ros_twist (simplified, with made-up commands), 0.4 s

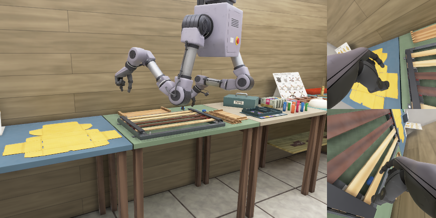R 302 -237 81, 34 -38 -86, 57 81 -14, 46, tips 15 5 124, 24 87 125, 5 44 74, -11 40 66, -27 37 60. L 429 299 260, 0 0 -100, -100 -1 0, 26, tips 15 -18 124, 23 -75 125, 5 -43 74, -11 -40 66, -27 -38 59. Base. Camera -503 1341 462, 53 -82 -22, -84 -54 0

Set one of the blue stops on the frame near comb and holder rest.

right_twist: {linear: {x: 0.000, y: 0.030, z: -0.054}, angular: {x: 0.35, y: -0.30, z: -0.07}}
right_gripper: {position: 0.032}
right_thumb: {thumb_x: 0.000, thumb_y: 0.011, thumb_z: 0.000}
right_index: {index_x: -0.002, index_y: -0.019, index_z: 0.000}
right_middle: {middle_x: 0.000, middle_y: 0.000, middle_z: 0.000}
right_ring: {ring_x: 0.000, ring_y: 0.000, ring_z: 0.000}
right_little: {little_x: 0.000, little_y: 0.000, little_z: 0.000}
left_twist: {linear: {x: 0.000, y: 0.000, z: 0.000}, angular: {x: 0.00, y: 0.00, z: 0.00}}
left_gripper: {position: 0.026}
left_thumb: {thumb_x: 0.000, thumb_y: 0.000, thumb_z: 0.000}
left_index: {index_x: 0.000, index_y: 0.000, index_z: 0.000}
left_middle: {middle_x: 0.000, middle_y: 0.000, middle_z: 0.000}
left_ring: {ring_x: 0.000, ring_y: 0.000, ring_z: 0.000}
left_little: {little_x: 0.000, little_y: 0.000, little_z: 0.000}
cmd_vel: {linear: {x: 0.000, y: 0.000}, angular: {z: 0.000}}
